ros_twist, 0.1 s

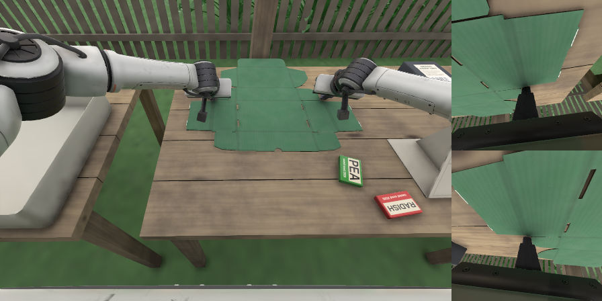R 728 -357 817, 67 -19 -72, 27 96 -1, 0. L 725 47 817, 69 -1 -72, 1 100 0, 0. Base. Head 0 53. Camera 143 -1 1259, 61 0 -80, 0 -100 0

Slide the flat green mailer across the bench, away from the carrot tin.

right_twist: {linear: {x: -0.021, y: 0.168, z: 0.001}, angular: {x: 0.06, y: 0.27, z: 0.32}}
right_gripper: {position: 0.000}
left_twist: {linear: {x: -0.022, y: 0.170, z: 0.000}, angular: {x: 0.01, y: 0.26, z: 0.01}}
left_gripper: {position: 0.000}
cmd_vel: {linear: {x: 0.000, y: 0.000}, angular: {z: 0.00}}
head: {pan: 0.00, tilt: 0.00}
